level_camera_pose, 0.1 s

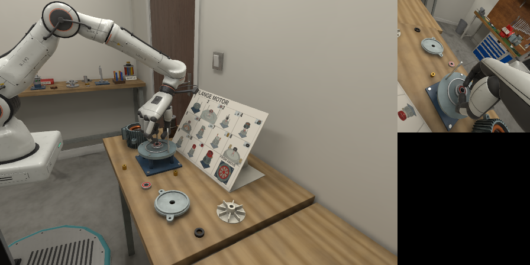R -150 415 830, -1 100 -1, -54 -2 -84, 10, tips 24 43 155, 25 88 157, 9 62 105, -14 57 94, -30 56 85. Base. Camera 512, 1 41 91, 100 -3 0
R463604458499600499446498416010t500500500i500500500m500500500r500500500l500500500 B500500500

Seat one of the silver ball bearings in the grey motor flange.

R463605458499600499447498415006t500502500i501495500
